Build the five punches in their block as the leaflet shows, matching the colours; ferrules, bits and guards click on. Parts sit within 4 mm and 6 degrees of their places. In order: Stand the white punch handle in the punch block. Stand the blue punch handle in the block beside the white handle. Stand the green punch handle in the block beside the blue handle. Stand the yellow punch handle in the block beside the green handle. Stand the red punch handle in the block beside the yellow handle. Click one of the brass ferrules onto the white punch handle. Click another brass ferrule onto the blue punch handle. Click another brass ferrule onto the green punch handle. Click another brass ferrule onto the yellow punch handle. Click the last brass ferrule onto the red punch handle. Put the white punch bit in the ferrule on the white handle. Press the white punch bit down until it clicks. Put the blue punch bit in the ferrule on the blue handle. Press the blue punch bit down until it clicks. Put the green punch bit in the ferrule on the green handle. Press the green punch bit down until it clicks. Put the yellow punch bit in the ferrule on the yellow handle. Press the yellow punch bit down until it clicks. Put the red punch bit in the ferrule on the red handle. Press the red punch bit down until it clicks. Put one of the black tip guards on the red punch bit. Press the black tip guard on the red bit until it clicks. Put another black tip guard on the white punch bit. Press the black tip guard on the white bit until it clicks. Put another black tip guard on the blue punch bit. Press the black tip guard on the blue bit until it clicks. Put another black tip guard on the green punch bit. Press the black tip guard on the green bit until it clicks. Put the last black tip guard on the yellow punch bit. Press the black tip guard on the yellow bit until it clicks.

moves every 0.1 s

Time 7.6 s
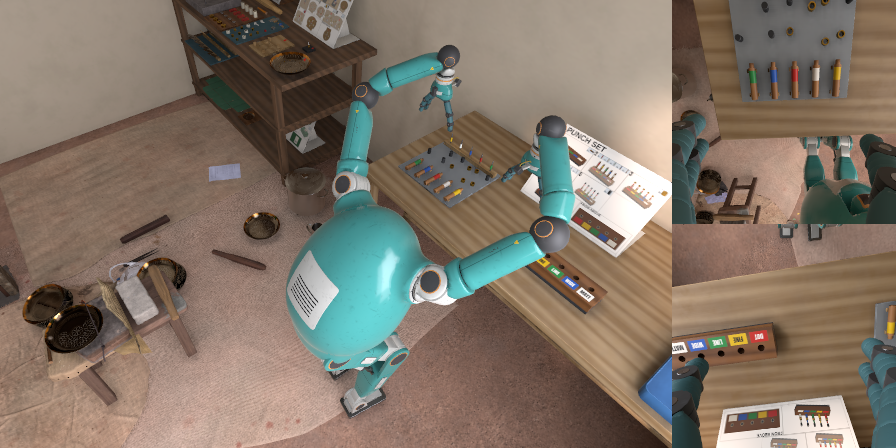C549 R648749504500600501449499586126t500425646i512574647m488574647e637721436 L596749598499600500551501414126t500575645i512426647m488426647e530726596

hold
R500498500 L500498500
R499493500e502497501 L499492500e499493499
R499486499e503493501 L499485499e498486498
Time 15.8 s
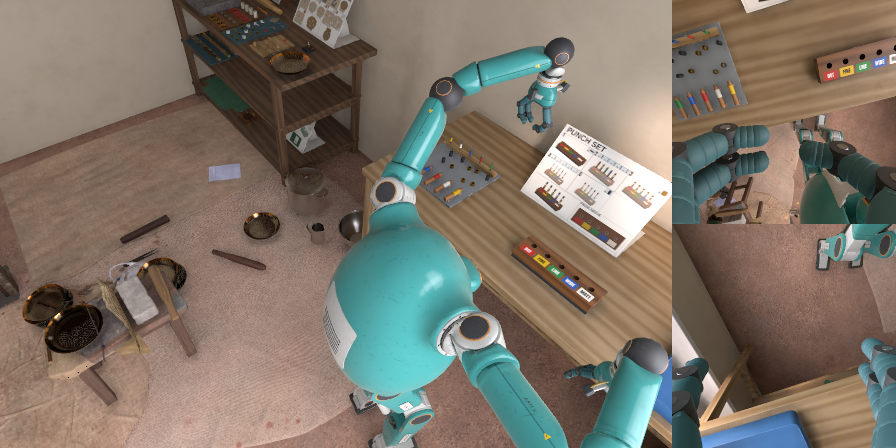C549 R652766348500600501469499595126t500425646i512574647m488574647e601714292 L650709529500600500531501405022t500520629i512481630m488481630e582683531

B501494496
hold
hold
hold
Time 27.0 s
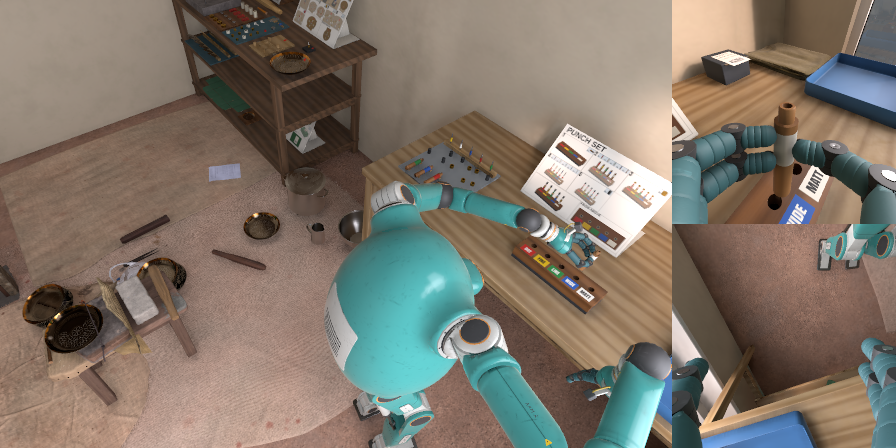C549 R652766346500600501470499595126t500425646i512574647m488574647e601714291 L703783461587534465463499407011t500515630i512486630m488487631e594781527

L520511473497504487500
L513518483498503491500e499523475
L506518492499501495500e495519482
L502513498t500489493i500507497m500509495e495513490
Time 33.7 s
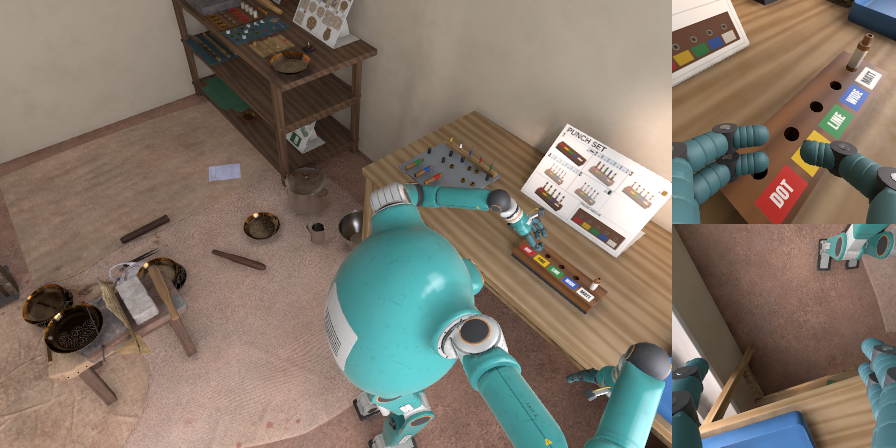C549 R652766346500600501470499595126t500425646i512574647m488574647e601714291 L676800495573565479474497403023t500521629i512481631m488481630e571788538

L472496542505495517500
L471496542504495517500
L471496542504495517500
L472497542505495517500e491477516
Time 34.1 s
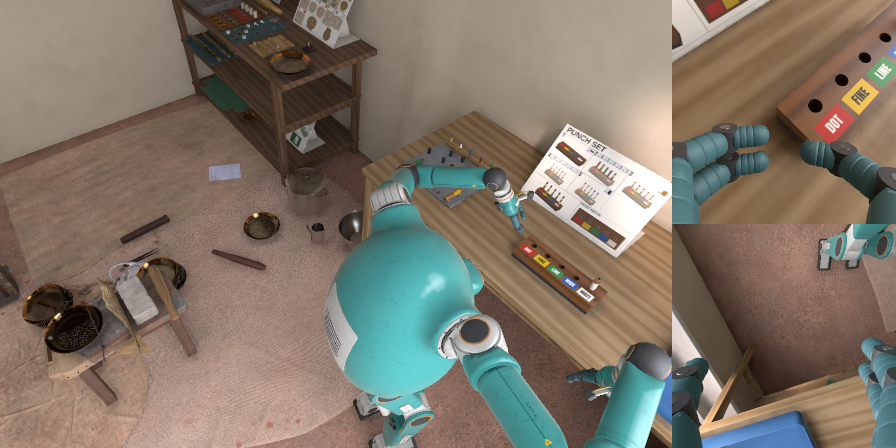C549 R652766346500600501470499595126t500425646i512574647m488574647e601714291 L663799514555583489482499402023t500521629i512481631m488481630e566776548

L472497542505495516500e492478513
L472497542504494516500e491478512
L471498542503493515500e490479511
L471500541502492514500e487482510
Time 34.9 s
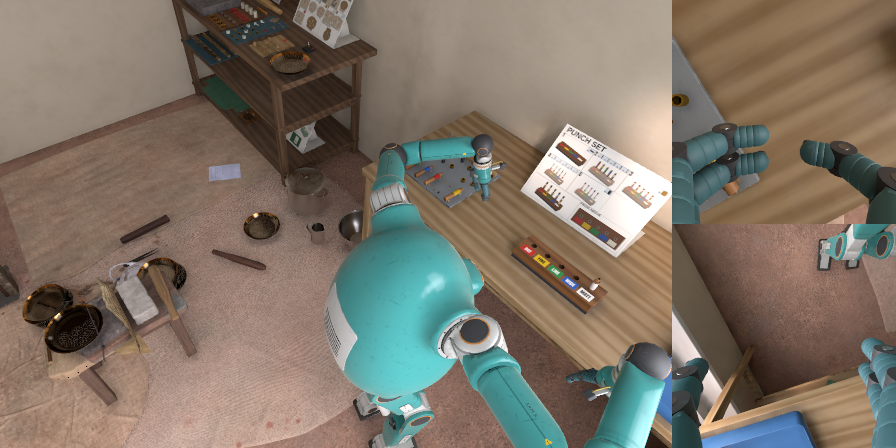C549 R652766346500600501470499595126t500425646i512574647m488574647e601714291 L638800550522597500507499400023t500521629i512481631m488481630e553761557

L471503542498488509500
L471504542498488509500
L471504542498488509500
L471503543498488509500
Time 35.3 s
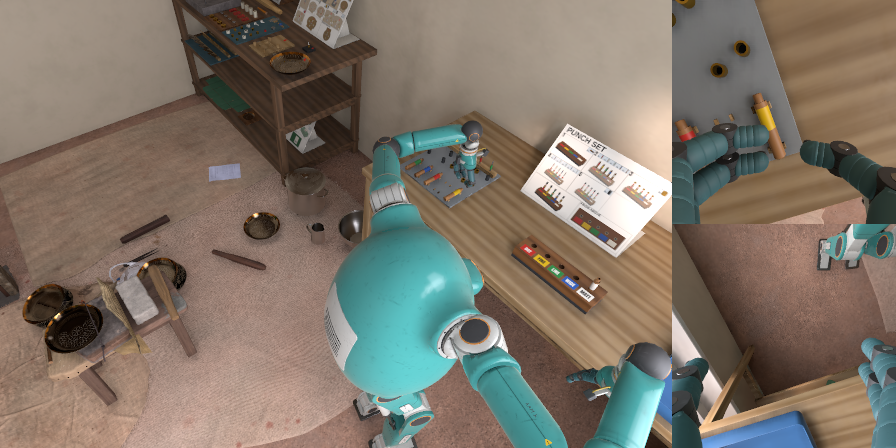C549 R652766346500600501470499595126t500425646i512574647m488574647e601714291 L626801568509600500525497403023t500521629i512481631m488481630e547755559

L470503543498488509500e498493502
L470504542498489509500e501496501
L471504543499488509500
L471503543499488509500
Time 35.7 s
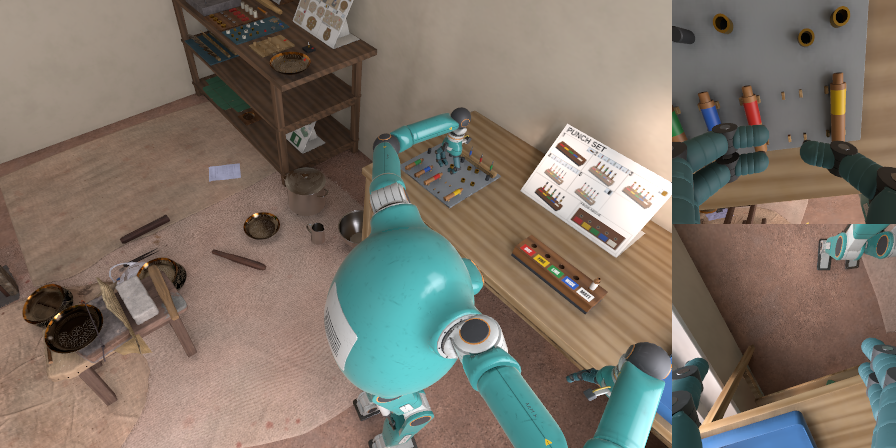C549 R652766346500600501470499595126t500425646i512574647m488574647e601714291 L612803588496600497542499409023t500521629i512481631m488481630e547752559

L471505542498488510500
L472505542498488509500
L477511533499491507500
L485519521500495505500
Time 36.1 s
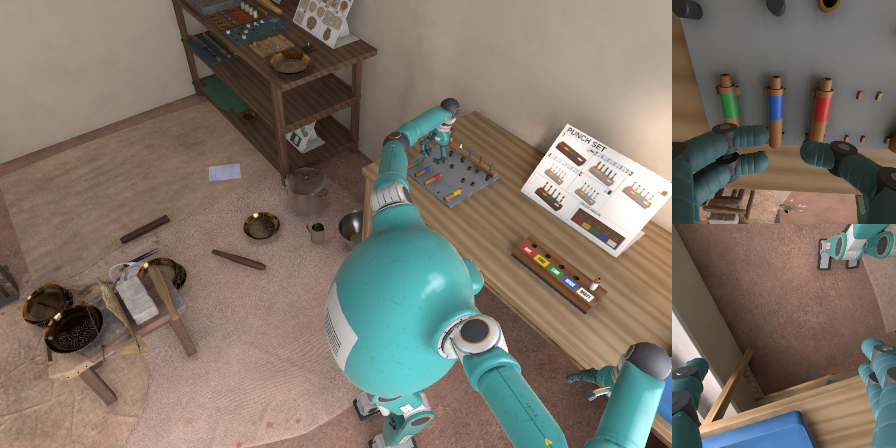C549 R652766346500600501470499595126t500425646i512574647m488574647e601714291 L600806605484598491557502418023t500521629i512481631m488481630e555750559

L493520511500498503500
L498513504501499501500
L500507500
L500503500
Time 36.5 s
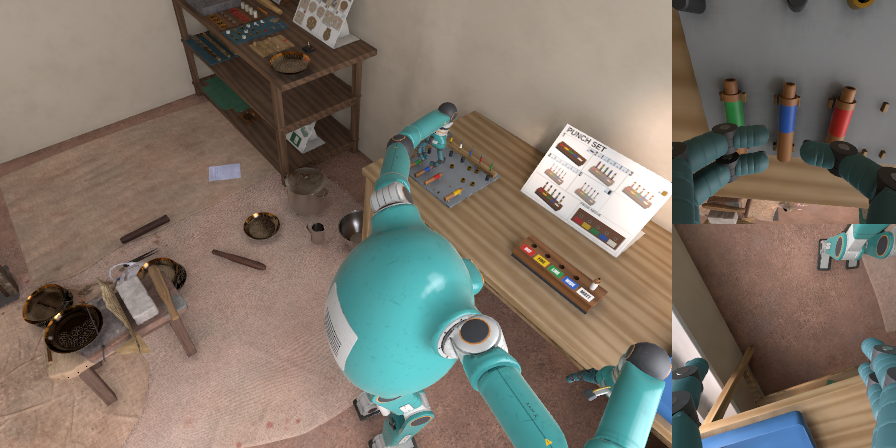C549 R652766346500600501470499595126t500425646i512574647m488574647e601714291 L598812608482598491559504419023t500521629i512481631m488481630e559752558

hold
hold
L501504500
L501509500
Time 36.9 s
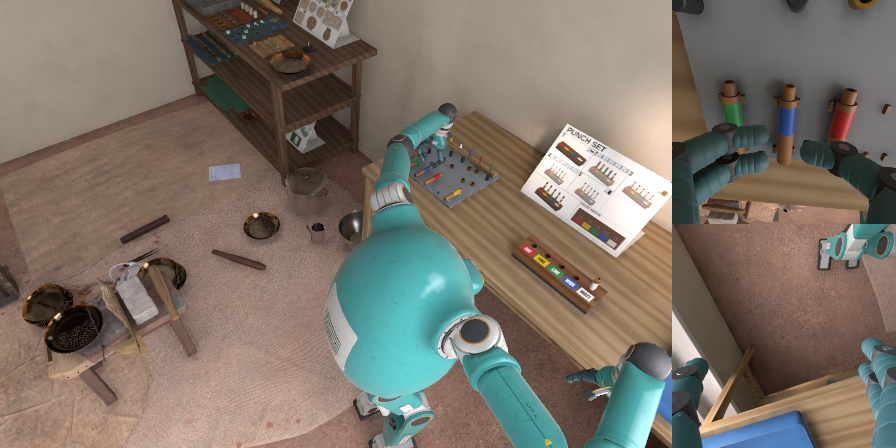C549 R652766346500600501470499595126t500425646i512574647m488574647e601714291 L599814608482598491559504419023t500521629i512481631m488481630e559753558

L501514500500501501500
L500517500
L501517500
L500515500
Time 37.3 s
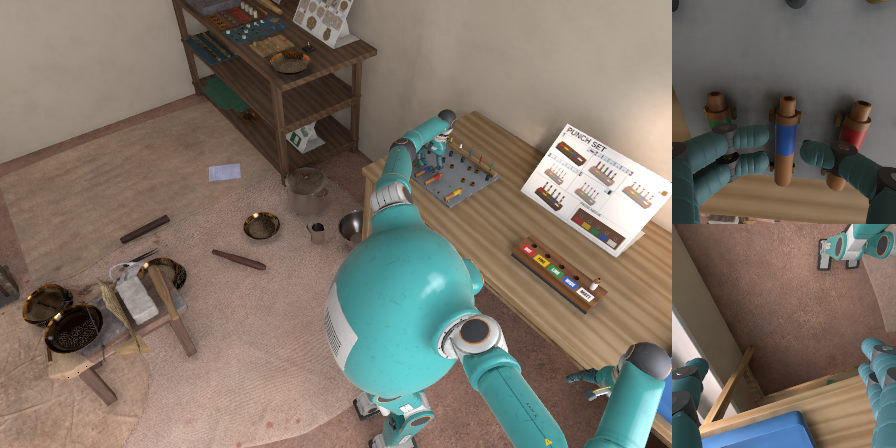C549 R652766346500600501470499595126t500425646i512574647m488574647e601714291 L599820608481598491558504419023t500521629i512481631m488481630e561756557

L500511500
L500507500
hold
hold
Lt500495500i500504500m500504500
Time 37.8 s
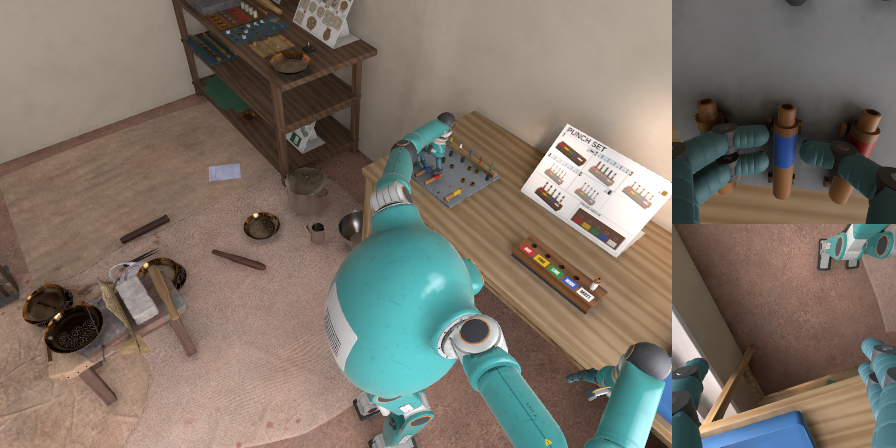C549 R652766346500600501470499595126t500425646i512574647m488574647e601714291 L599823608481598491558504419023t500520629i512481631m488481630e562757556

Li500505500m500505500
L500500500t500495500i500501499m500505500
Li500500499m500505500
Lt500498500m500505500
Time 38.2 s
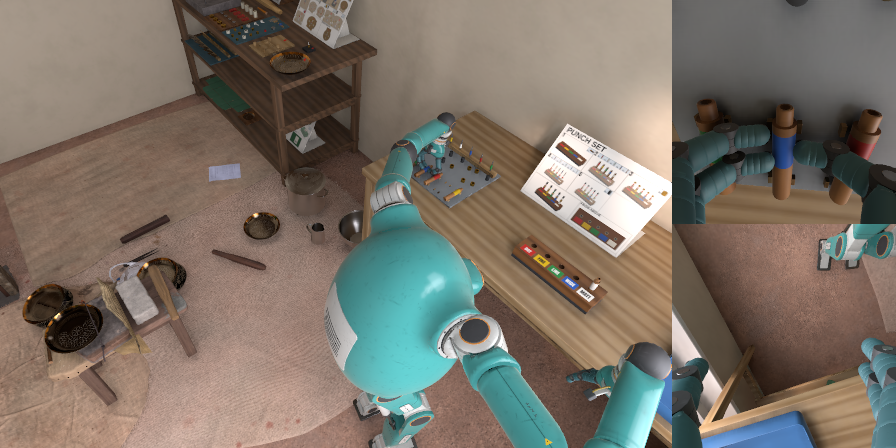C549 R652766346500600501470499595126t500425646i512574647m488574647e601714291 L599823608481598491558504419015t500515629i512481631m488486631e562757556

Lt500500499i500504499m500502499
Lt500495497i500508497m500505497
Lt500491494i500511495m500509494
Lt500490494i500511495m500510494
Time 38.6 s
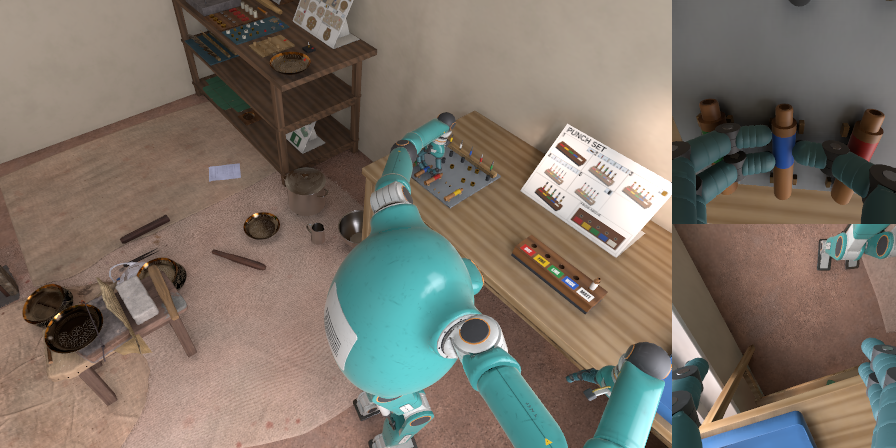C549 R652766346500600501470499595126t500425646i512574647m488574647e601714291 L599823608481598491558504419014t500515629i512483631m488486631e562757556

L501496499t500489493i500511495m500512493
L501492499
L500486500t500488493
L499484500i500507497
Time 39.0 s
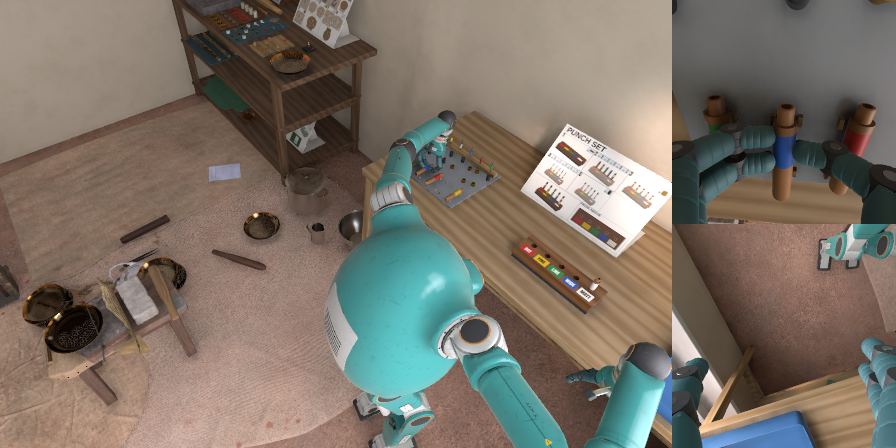C549 R652766346500600501470499595126t500425646i512574647m488574647e601714291 L599820608481598491558504419012t500515629i512486630m488486631e561755557

L500490500
hold
hold
L505495493
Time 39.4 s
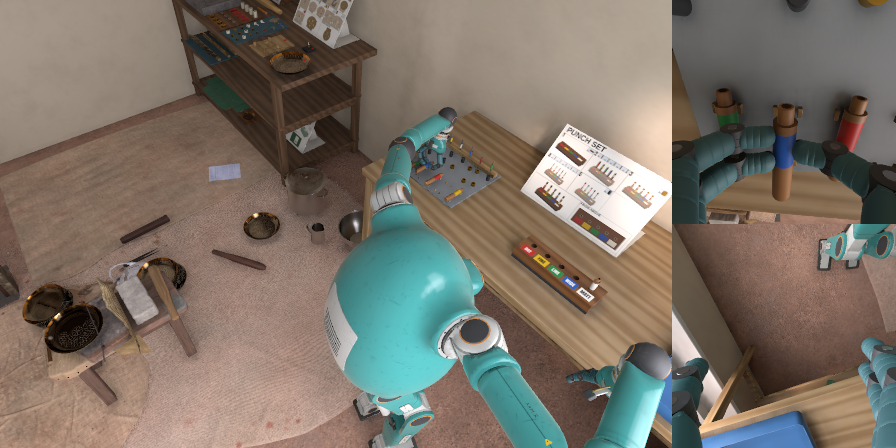C549 R652766346500600501470499595126t500425646i512574647m488574647e601714291 L599817608481598491558504419012t500515629i512486630m488486631e560754557

L511489485
L518485475500503498500e487502502
L524484467501507495500e482504502
L528483462502509492500
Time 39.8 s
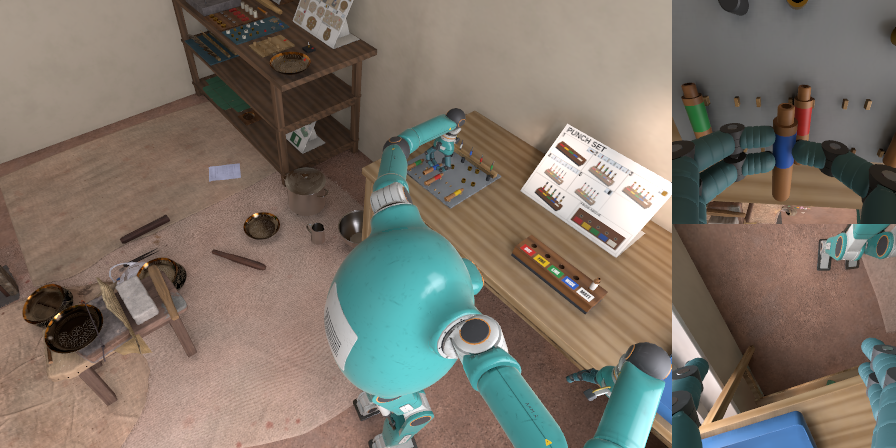C549 R652766346500600501470499595126t500425646i512574647m488574647e601714291 L606812597484598493554503416012t500515629i512486630m488486631e555755558

L529483459502511491500
L529485458502512490500
L530484459502512490500t500488492i500506498m500513493
L531484459501512490500
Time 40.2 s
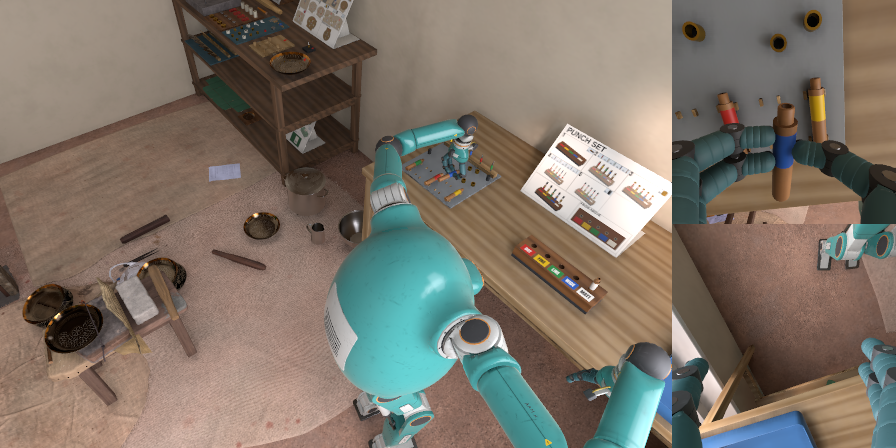C549 R652766346500600501470499595126t500425646i512574647m488574647e601714291 L618805581496600499541501409012t500515629i512486630m488486631e549754559

L531484458501512490500e505506498
L530484459502512490500e508508498
L530484459502512490500
L529486458502513491500
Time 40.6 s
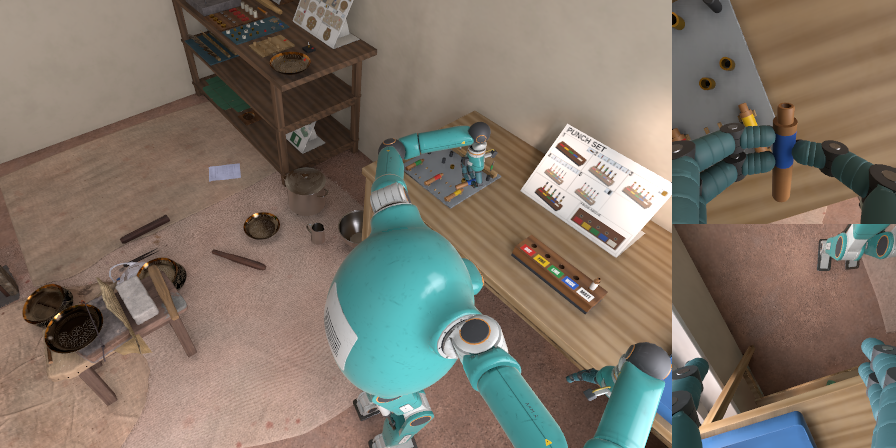C549 R652766346500600501470499595126t500425646i512574647m488574647e601714291 L631798563511599501523499403012t500515629i512486630m488486631e553757558

L530484459502512490500
L530484459502512490500
L530485459502512490500
L530487459502512489500e521510492
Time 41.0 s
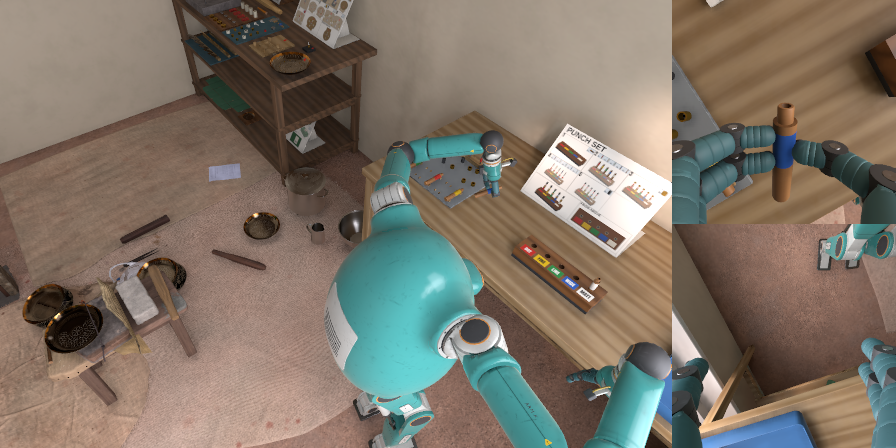C549 R652766346500600501470499595126t500425646i512574647m488574647e601714291 L646790542528596501502501400012t500515629i512486630m488486631e561759556

L530490459501511488500
L529494459498508485500
L529498459496506483500i500506499m500514492
L528500461496505483500
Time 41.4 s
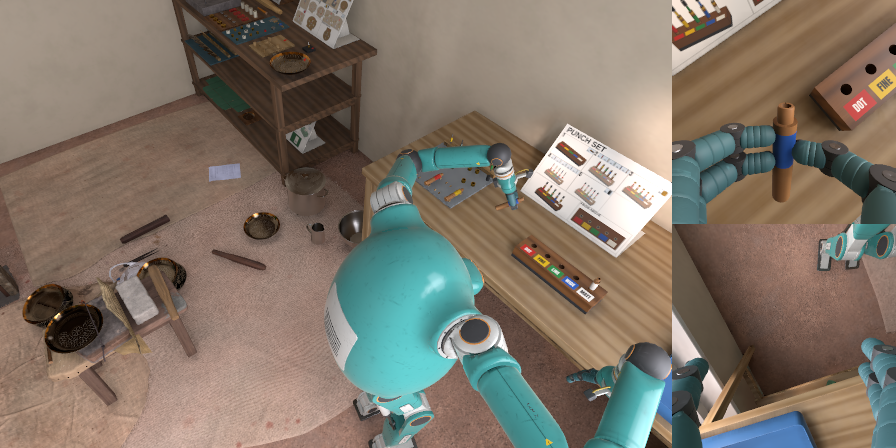C549 R652766346500600501470499595126t500425646i512574647m488574647e601714291 L659787523548588495489500401012t500515629i512486631m488486631e568765552

L528501461496505482500e508526487
L528502461496505482500e508528485
L528502461495505482500e508527483
L528501462495505482500e508526481
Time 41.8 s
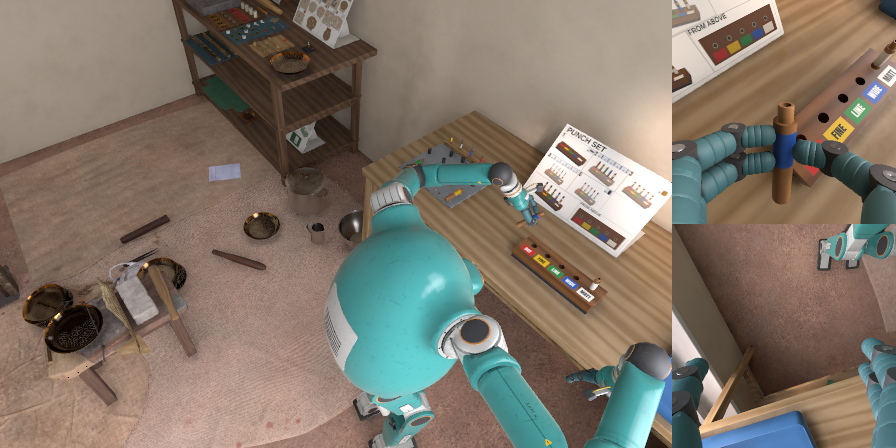C549 R652766346500600501470499595126t500425646i512574647m488574647e601714291 L672787505568572485481498402012t500515629i512486631m488486631e572776545

L528502461496505482500e508527479
L528503461496505482500e509527476
L528502461496505483500e509527474
L529502461496505482500
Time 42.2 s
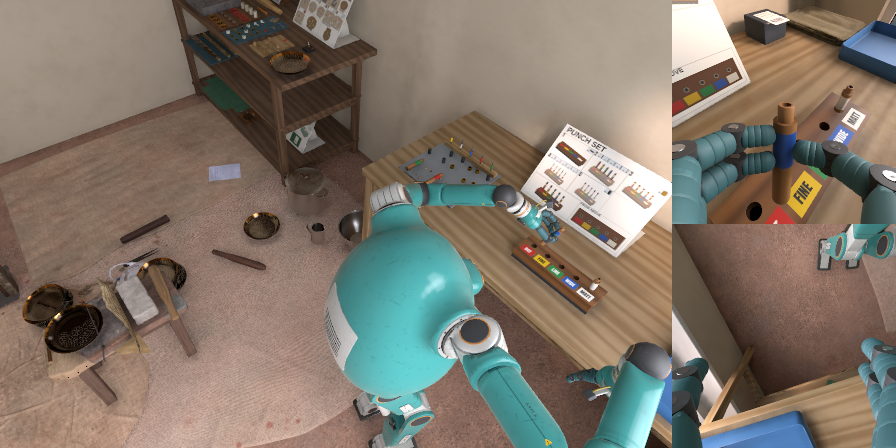C549 R652766346500600501470499595126t500425646i512574647m488574647e601714291 L685787488583550475473497404012t500515629i512486631m488486631e576788535

L529503461496505482500
L529503461496505482500
L527504463496505483500
L521512471497504487500
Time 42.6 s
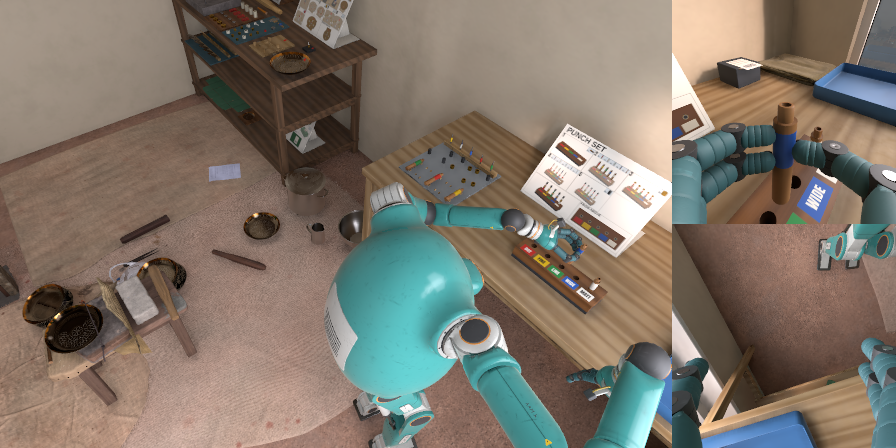C549 R652766346500600501470499595126t500425646i512574647m488574647e601714291 L698787470591525466465499406012t500515629i512486631m488486631e581797522

L514519482498502491500
L506518492499501496500
L502512498
L500506500
